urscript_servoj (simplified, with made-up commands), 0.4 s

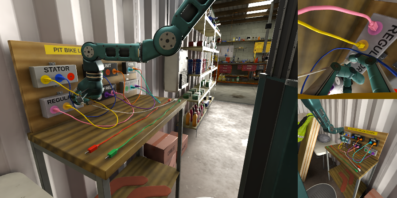R joints -8 31 61 -2 -87 27, 647 33 80, 68 -22 -70, 66 -22 72, 20, tips 0 29 106, 11 7 150, -11 6 150. Torso joints 806. Base. Camera 204 560 267, 25 -93 -27, -97 -25 -2
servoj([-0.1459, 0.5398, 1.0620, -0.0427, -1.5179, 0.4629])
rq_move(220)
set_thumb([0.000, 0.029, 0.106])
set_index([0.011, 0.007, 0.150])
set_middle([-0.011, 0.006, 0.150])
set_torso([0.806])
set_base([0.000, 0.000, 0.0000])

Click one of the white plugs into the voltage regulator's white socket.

servoj([-0.1398, 0.5578, 1.0358, -0.0438, -1.5009, 0.4580])
rq_move(235)
set_thumb([0.000, 0.029, 0.107])
set_index([-0.005, -0.003, 0.141])
set_middle([0.005, -0.003, 0.140])
set_base([0.001, 0.000, -0.0018])
